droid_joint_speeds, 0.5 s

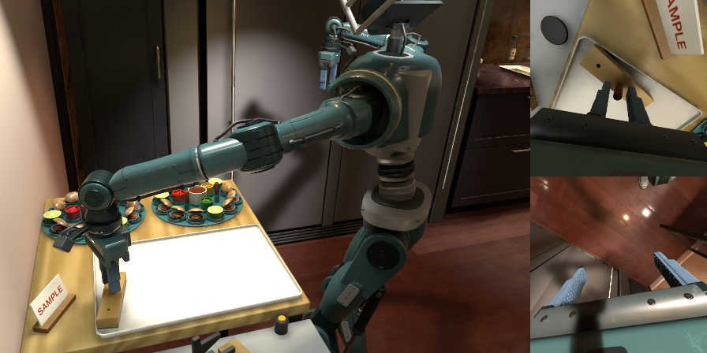R joints 43 97 -28 114 -79 101 -159, 324 -451 258, 0 0 -100, 0 100 0, 110. L joints 88 71 -112 47 -74 73 37, 413 664 63, -1 0 -100, 89 -45 -1, 27. Torso joints 454. Base. Camera -164 1240 671, 36 -83 -42, -91 -41 4

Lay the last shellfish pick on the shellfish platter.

[0.00, 0.00, 0.00, 0.00, 0.00, 0.00, 0.00, 0.00, 0.00, 0.01, 0.00, 0.02, -0.01, -0.01, 0.01, 0.93, 0.000, 0.000, 0.000, 0.000]
